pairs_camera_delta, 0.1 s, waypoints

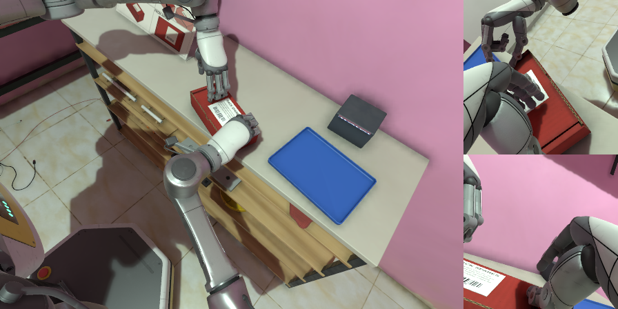R 35 -72 676, 37 -18 91, 67 -63 -40, 13, tips 16 32 133, 16 74 135, 7 47 81, -11 43 72. L -74 -206 737, -17 41 90, -42 -85 31, 80, tips 11 -2 133, 25 -100 136, 6 -96 136, -12 -101 131. Base. Camera 1372, 9 -53 -84

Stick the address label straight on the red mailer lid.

R: position x=+0 y=+2 z=+3 rotation rx=-0.4 ry=+0.0 rz=+0.1 grip=+22 thumb thumb_x=-4 thumb_y=-23 thumb_z=+2 index index_x=+0 index_y=+0 index_z=+0 middle middle_x=+0 middle_y=+0 middle_z=+0 ring ring_x=+0 ring_y=+0 ring_z=+0 | L: position x=-1 y=-1 z=+2 rotation rx=+0.1 ry=-0.1 rz=+0.1 grip=+1 thumb thumb_x=+0 thumb_y=+0 thumb_z=+0 index index_x=+1 index_y=+0 index_z=+0 middle middle_x=+0 middle_y=-5 middle_z=+0 ring ring_x=+0 ring_y=+0 ring_z=+0 | base forward=+0 left=+0 turn_left=+0.0
